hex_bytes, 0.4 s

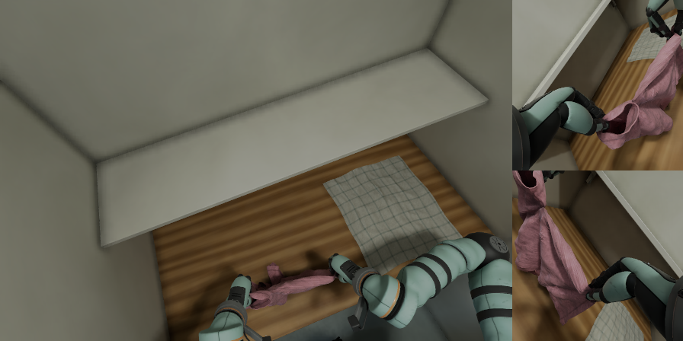R 124 767 144, -4 100 6, -53 -7 85, 0, tips 13 32 106, 19 43 106, 6 44 105. L -102 728 94, 0 100 7, -6 7 -100, 0, tips 13 -32 105, 18 -42 105, 4 -41 105. Base. Camera 1003, -9 85 52, 99 11 0

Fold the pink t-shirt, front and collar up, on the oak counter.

74E7C95D77CC807730FFF80080080080080080080080080090588D5C08417F372FFFF800800800800800800800800800800800800
